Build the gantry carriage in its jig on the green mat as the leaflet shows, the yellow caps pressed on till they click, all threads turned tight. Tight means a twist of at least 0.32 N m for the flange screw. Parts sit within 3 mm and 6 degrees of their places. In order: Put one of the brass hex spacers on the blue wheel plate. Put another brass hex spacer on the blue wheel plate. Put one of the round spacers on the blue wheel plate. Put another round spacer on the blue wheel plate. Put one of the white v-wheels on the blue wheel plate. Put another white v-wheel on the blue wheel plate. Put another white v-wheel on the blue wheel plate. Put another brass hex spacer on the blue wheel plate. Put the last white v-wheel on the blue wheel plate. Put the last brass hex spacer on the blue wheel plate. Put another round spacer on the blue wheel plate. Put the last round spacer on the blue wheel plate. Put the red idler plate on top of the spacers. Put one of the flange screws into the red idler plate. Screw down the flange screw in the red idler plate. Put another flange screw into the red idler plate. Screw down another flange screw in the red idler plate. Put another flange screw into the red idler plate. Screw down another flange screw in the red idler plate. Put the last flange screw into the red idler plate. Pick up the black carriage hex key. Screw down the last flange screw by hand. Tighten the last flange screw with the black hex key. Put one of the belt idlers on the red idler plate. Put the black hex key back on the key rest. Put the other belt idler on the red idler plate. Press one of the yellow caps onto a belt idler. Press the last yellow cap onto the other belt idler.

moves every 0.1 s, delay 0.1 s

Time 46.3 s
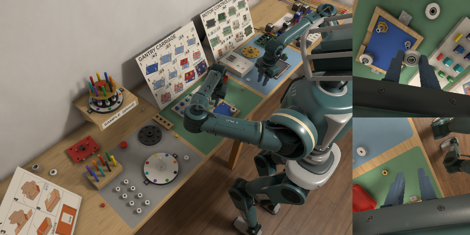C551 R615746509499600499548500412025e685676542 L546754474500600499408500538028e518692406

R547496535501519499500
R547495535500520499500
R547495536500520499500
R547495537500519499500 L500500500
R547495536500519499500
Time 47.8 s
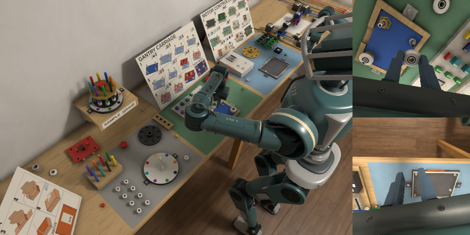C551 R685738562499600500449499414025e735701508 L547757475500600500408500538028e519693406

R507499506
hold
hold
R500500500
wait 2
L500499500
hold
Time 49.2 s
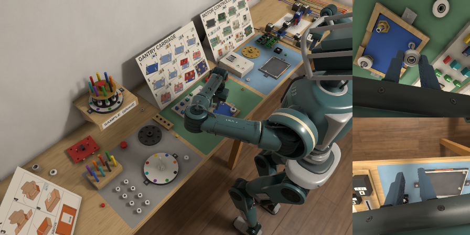C551 R687738564500600500446500416025e735700508 L546759472500600500408500538028e518694404

L500506500
L500505501
L500505500
L500504500
L500502500
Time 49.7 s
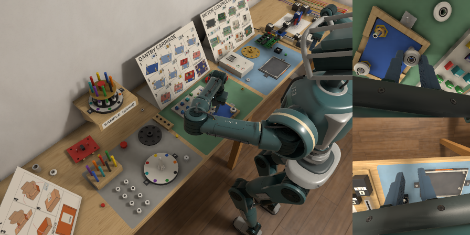C551 R687738564500600500446500416025e735700508 L546763472500600500408500538028e518696404

hold
hold
L500507500
L500512500
L500512500
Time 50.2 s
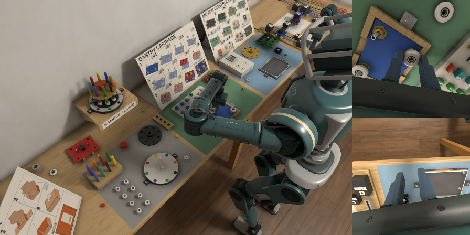C551 R687738564500600500446500416025e735700508 L546765472500600500407500538028e518697404

L500511500
L500512500500501500500
hold
hold
L500502500
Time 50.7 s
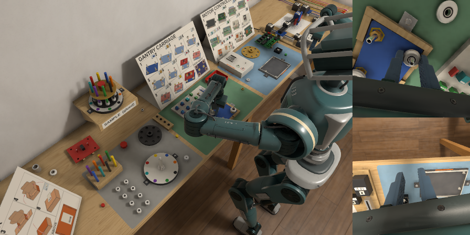C551 R688738564500600500446500416025e735700508 L546768472500600500408500539028e518698404

L500502500500500500510
L500502500500500500506
hold
hold
L500497500500500500505
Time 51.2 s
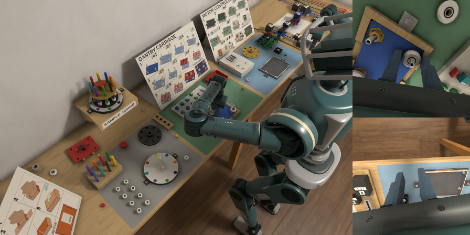C551 R687738564500600500446500416025e735700508 L546768472500600500408500539034e518699404

L499483499
L494470496
L478473483e493483476
L464483471e492487462
L464490472
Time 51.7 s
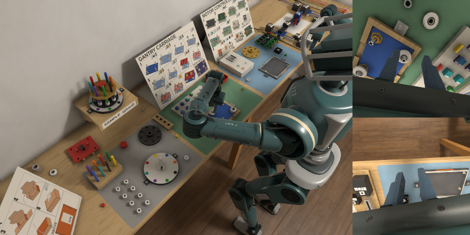C551 R688738564500600500446500416025e735701508 L539758467500600500408500539039e517693399

R500500500 L473493479
L486497489
hold
hold
hold
L500513498
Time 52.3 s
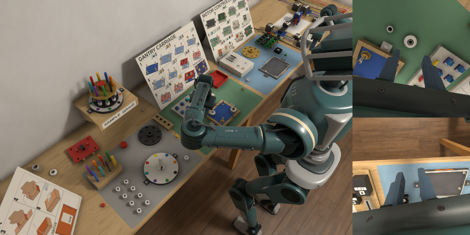C551 R688738564500600500446500416025e735700508 L530755459500600500408500539039e515692387

L501527496
L501532495
L500531497
L500526499
L500519500500500500460
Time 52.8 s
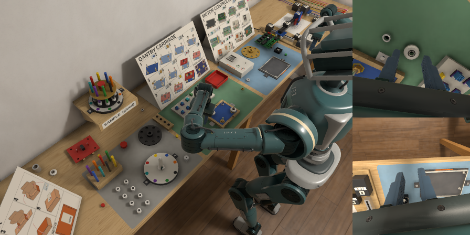C551 R688738564500600500446500416025e735700508 L530770458500600500408500539039e515699386

L500509500
hold
L499502500
L499500500
L499488500e499491499
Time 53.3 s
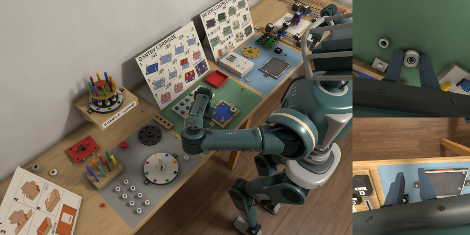C551 R688738564500600500446500416025e735700508 L530773458500600500408500539028e515700387

L502473501e499485500
L518465504e499484504
L535468507e500486513
L548479510e502493524
L555490512e504497532
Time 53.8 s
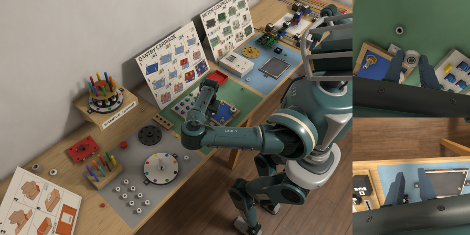C551 R688738564500600500446500416025e735701508 L538760459500600500408500539028e515694389

L548496510e505498531
L534497507
L518498503
hold
hold
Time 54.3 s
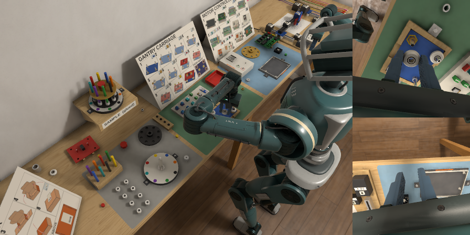C551 R688738564500600500446500416025e735701508 L560756464500600500408500539028e518692403

L500501500
L500501499
L497506494500499500500
L495511489
L496510492
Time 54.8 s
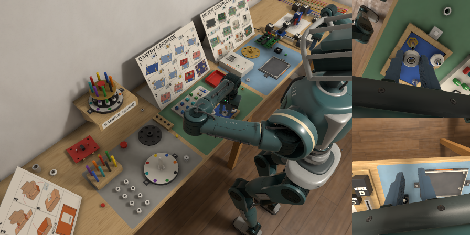C551 R688738564500600500446500416025e735701508 L559758462500600500407500538028e517693402

L498507497
L500506500
L500506500
L500505500
L500504500
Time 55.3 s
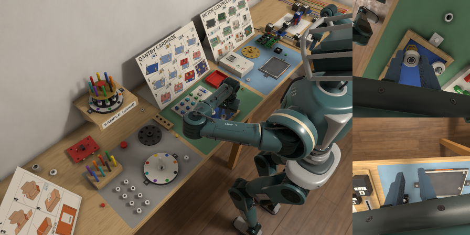C551 R687738564500600500446500416025e735701508 L558762460500600500407500538028e517695400

hold
hold
hold
L500509500
L500516500500500500510
L500512500500500500506
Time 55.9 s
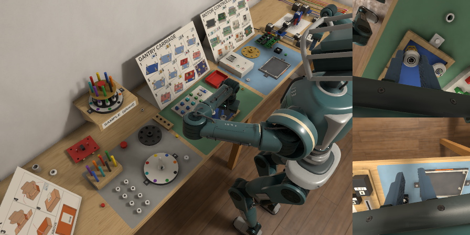C551 R688738564500600500446500416025e735701508 L558766460500600500407500538029e517698400

L500504500
hold
L500497500
L499484499
L496470496
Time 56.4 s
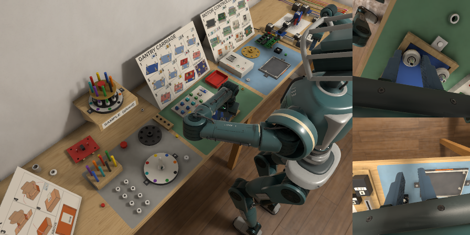C551 R687738564500600500446500416025e735701508 L558767460500600500407500538034e517698400

L485463484
L475464473
L475471474e497484462
L482479481e499486471
L491489490e500493485
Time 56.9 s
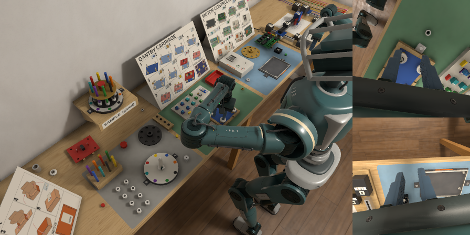C551 R687738564500600500446500416025e735701508 L548748450500600500408500538034e515688382

hold
hold
hold
L500500500
B500495500
B500486500
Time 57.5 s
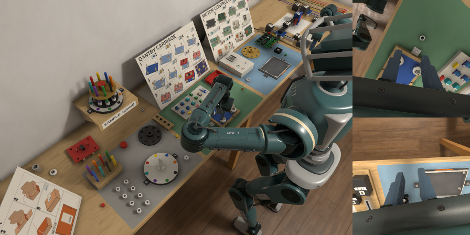C551 R688738564500600500446500416025e736701509 L547747449500600500408500538034e516688382

B500479499
B500476499
B500477499
B500483500
B499492500
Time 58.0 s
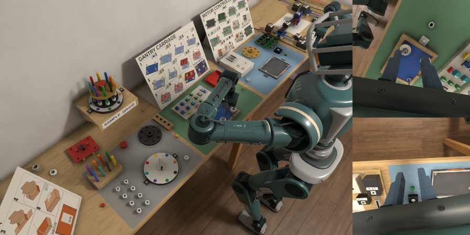C551 R695738572500600500446500416025e743701516 L554747457500600500408500538034e522688389

B499498501
B499498504
B499494508
B498489512
B497485516
